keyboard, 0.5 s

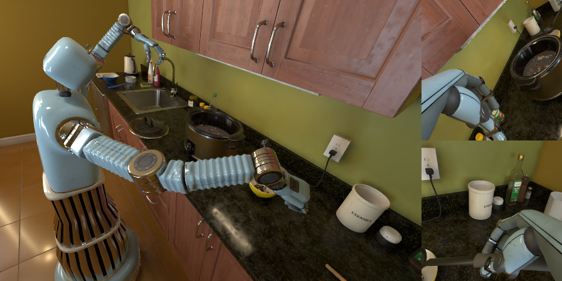R 313 450 450, -9 85 52, 98 17 -11, 12, tips 17 74 126, 25 105 127, 6 98 126, -11 97 122, -26 99 105. L -320 233 1223, 0 100 0, -99 0 12, 46, tips 16 -58 127, 25 -120 127, 6 -121 127, -11 -121 123, -27 -124 106. Camera 652, 7 52 85, 99 -13 0

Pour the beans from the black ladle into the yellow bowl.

R> d3 f9 s4 x12 ring 0 -1 0 little -1 1 0
